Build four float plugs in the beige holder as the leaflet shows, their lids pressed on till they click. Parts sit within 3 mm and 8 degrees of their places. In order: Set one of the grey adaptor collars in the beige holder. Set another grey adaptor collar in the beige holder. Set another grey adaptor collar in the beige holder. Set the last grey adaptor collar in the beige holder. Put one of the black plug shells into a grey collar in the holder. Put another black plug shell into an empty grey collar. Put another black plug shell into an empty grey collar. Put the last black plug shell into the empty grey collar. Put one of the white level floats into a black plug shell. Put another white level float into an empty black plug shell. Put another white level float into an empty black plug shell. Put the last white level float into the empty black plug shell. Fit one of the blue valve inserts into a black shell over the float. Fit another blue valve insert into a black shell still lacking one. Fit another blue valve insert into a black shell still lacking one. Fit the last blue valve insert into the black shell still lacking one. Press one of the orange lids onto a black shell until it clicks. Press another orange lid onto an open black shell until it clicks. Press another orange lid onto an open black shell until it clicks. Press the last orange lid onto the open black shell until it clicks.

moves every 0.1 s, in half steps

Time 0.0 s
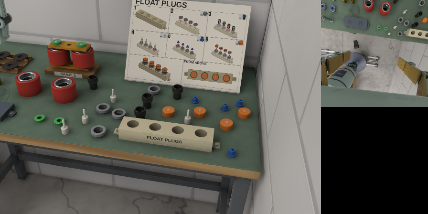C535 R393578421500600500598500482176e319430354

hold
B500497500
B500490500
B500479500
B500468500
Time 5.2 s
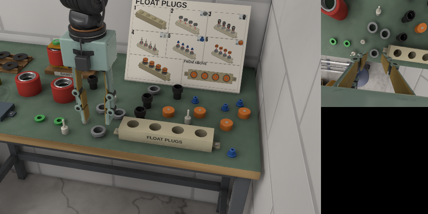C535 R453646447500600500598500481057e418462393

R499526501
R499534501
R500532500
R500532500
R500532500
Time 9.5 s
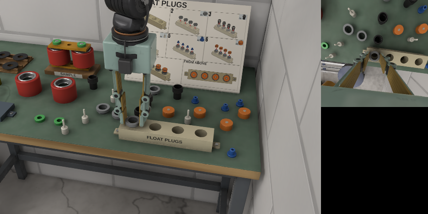C535 R479648448500600500598500481043e433470393

R500506500
R500504500500500500510
R500502500
hold
hold
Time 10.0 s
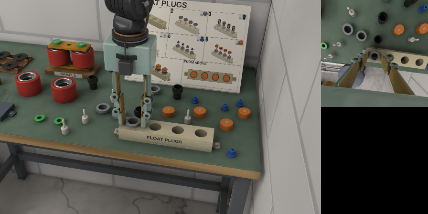C535 R479649448500600500598500481053e433471393

hold
hold
R499484501500496500500
R493470507500490500504
R474464525500480500500
R457470545500472500500
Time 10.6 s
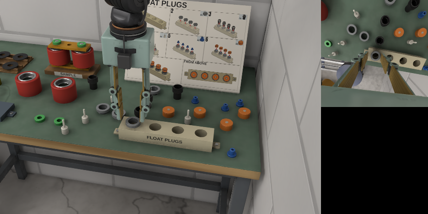C535 R477644450500600500599500489057e430468392

R445478558500466500500
R442484561500466500500
R441494562500466500500
R441500562501466501500
R442506561501468501500
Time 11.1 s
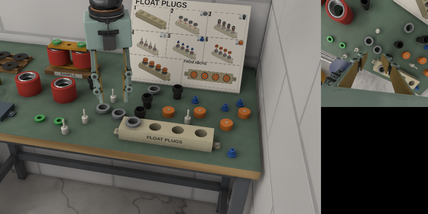C535 R462641466501600499598499519057e420468400

R445512558501468501500
R457520545501470501500
R474524528501476501500
R489522512503486503500
R499512504
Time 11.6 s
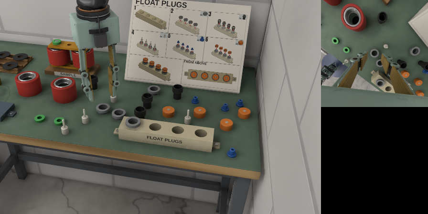C535 R452646476500600499591500542057e415473408

R501504499
hold
hold
hold
R500512500
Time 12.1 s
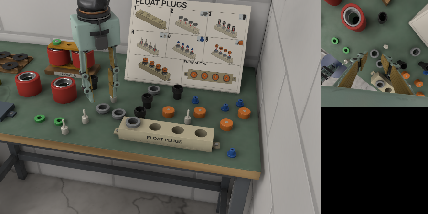C535 R453646476500600500591500542057e416473407

R500526500
R500534500
R500534500
R500532500
R500532500
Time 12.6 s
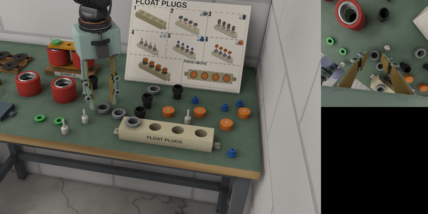C535 R453654476500600500591500542057e418477411

R500522500
R500512500
hold
hold
hold
R500500500500500500478
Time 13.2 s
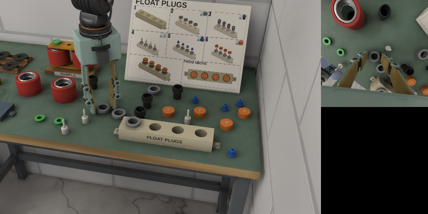C535 R453657476500600500591500542057e418479412

hold
hold
hold
hold
hold
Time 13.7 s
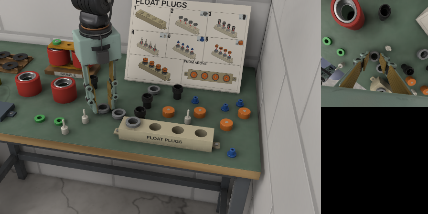C535 R453657476500600500591500542042e418479412

R500498500
R501486499
R507472496
R521458484
R540452472
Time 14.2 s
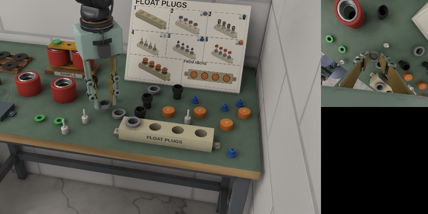C535 R454652474500600500591500542042e418476409

R561452456
R578456444
R586466438
R589472435
R590482434
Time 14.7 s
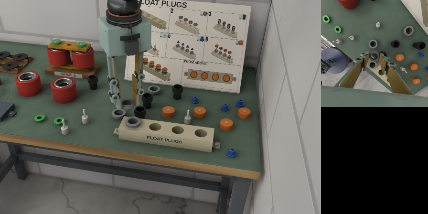C535 R474642460499600501591501542042e428469396

R590490437
R582498443
R569508450
R549516463
R530522477
